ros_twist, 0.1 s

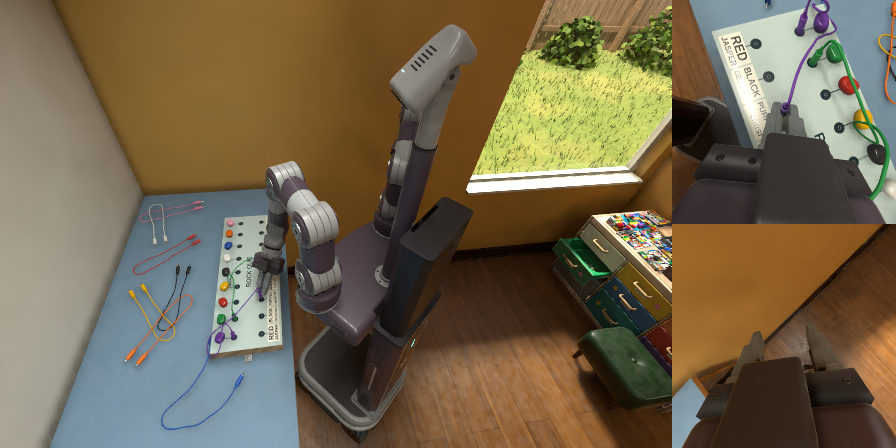R 234 -517 259, 26 -48 -84, -95 -28 -13, 60. L 273 237 82, -22 60 -77, 94 34 0, 11. Base. Camera -296 585 1043, 44 -56 -70, -76 -65 5

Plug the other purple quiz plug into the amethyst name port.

right_twist: {linear: {x: 0.000, y: 0.000, z: 0.000}, angular: {x: 0.00, y: 0.00, z: 0.00}}
right_gripper: {position: 0.060}
left_twist: {linear: {x: 0.007, y: -0.006, z: -0.018}, angular: {x: 0.00, y: 0.00, z: 0.00}}
left_gripper: {position: 0.000}
cmd_vel: {linear: {x: 0.000, y: 0.000}, angular: {z: 0.00}}
